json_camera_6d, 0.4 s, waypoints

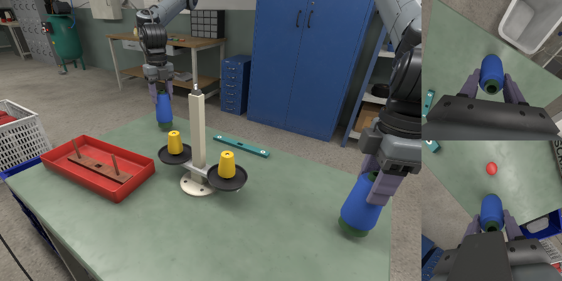R -179 -157 828, 1 85 52, -82 30 -48, 51. L 305 87 424, 1 85 52, -27 51 -82, 51. Base. Camera 1171, -1 -85 -52
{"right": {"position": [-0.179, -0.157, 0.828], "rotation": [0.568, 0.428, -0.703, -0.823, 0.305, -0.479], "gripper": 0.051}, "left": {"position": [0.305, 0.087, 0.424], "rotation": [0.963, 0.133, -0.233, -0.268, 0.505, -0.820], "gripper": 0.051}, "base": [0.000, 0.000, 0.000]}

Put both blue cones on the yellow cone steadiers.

{"right": {"position": [-0.167, -0.217, 0.743], "rotation": [0.567, 0.429, -0.703, -0.824, 0.304, -0.479], "gripper": 0.041}, "left": {"position": [0.261, -0.003, 0.388], "rotation": [0.963, 0.132, -0.234, -0.269, 0.506, -0.820], "gripper": 0.041}, "base": [0.000, 0.000, 0.000]}
